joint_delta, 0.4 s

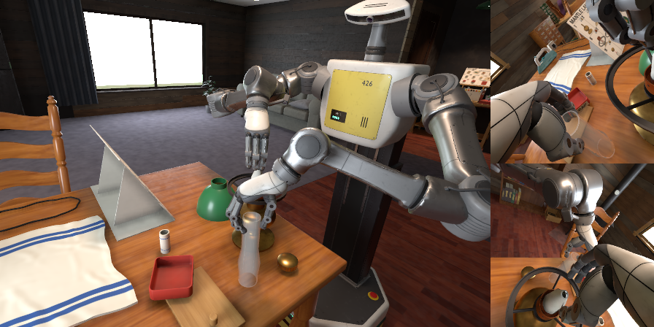R joints 60 42 -52 130 56 -81 43, 544 -9 1030, 0 0 -100, 66 75 0, 51, tips 13 17 134, 25 84 135, 6 85 135, -11 84 131. L joints 49 43 -47 111 50 -71 29, 661 113 939, 0 0 -100, -80 61 0, 38, tips 14 -24 134, 25 -78 136, 7 -78 135, -11 -70 131. Torso joints 727. Base. Camera 1005 504 1317, -57 -72 -40, -79 61 5

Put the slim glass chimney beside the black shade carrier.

R453491466489438529486493t500502500i500498500m500498500r500500500 L500500500500500500500505t500503500i500496500m500496500r500495500 B500500500
